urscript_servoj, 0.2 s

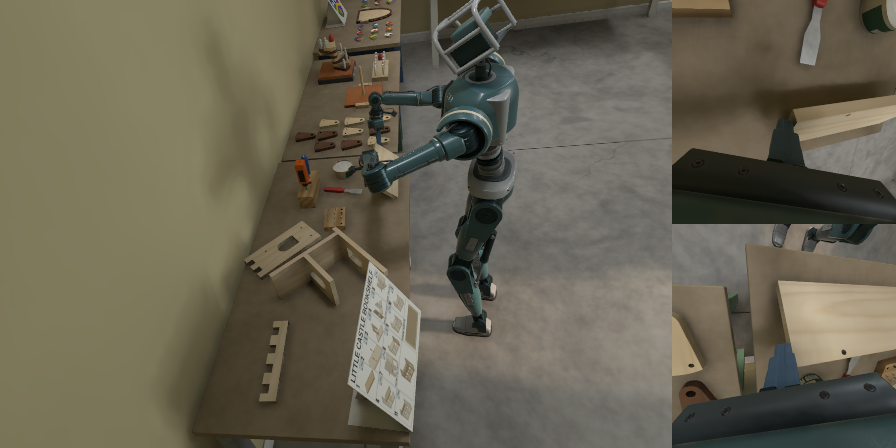R joints 40 28 -32 73 58 -97 -9, 517 -227 96, -7 29 -95, -47 83 29, 0. L joints 78 38 -107 101 77 -52 66, 437 93 95, 7 -29 -95, -2 -96 29, 0. Torso joints 493. Base. Camera -155 1554 1386, 36 -64 -68, -92 -34 -17
servoj([0.7004, 0.4918, -0.5511, 1.2727, 1.0139, -1.6872, -0.1519]) # right
rq_move(255) # right
servoj([1.3545, 0.6576, -1.8596, 1.7711, 1.3509, -0.9005, 1.1517]) # left
rq_move(255) # left
set_torso([0.493])
set_base([0.000, 0.000, 0.0000])

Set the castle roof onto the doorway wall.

servoj([0.6307, 0.5567, -0.5094, 1.4413, 1.0610, -1.7400, -0.0875]) # right
rq_move(254) # right
servoj([1.3743, 0.6870, -1.8522, 1.9014, 1.2952, -0.9292, 1.2613]) # left
set_base([0.000, 0.000, -0.0001])
